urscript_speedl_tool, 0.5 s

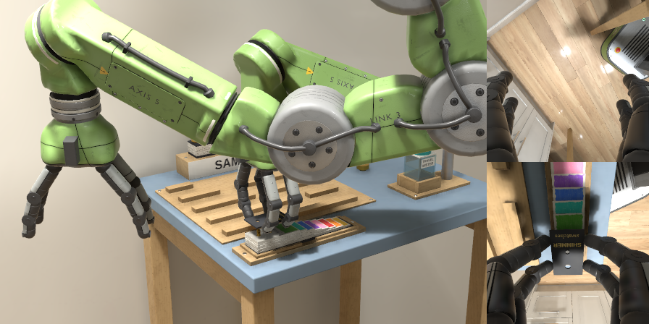R 26 468 1042, 0 100 0, 50 0 -87, 38, tips 18 -27 146, 18 27 146, -18 26 146, -18 -27 147. L -212 381 845, -2 100 8, 100 2 -2, 126, tips 18 74 147, 18 -74 147, -18 -74 147, -18 74 147. Base. Camera 1368, -1 34 94, 100 3 0

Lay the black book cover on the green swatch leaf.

speedl(in_tool([0.000, 0.004, 0.008, 0.00, 0.00, -0.01]), a=5) # right
rq_move(185) # right
set_thumb([0.000, 0.000, 0.000]) # right
set_index([0.000, 0.000, 0.000]) # right
set_middle([0.000, 0.000, 0.000]) # right
set_ring([0.000, 0.000, 0.000]) # right
speedl(in_tool([0.000, 0.000, 0.000, 0.00, 0.00, 0.00]), a=5) # left
rq_move(0) # left
set_thumb([0.000, 0.000, 0.000]) # left
set_index([0.000, 0.000, 0.000]) # left
set_middle([0.000, 0.000, 0.000]) # left
set_ring([0.000, 0.000, 0.000]) # left
set_base([0.000, 0.000, 0.000])
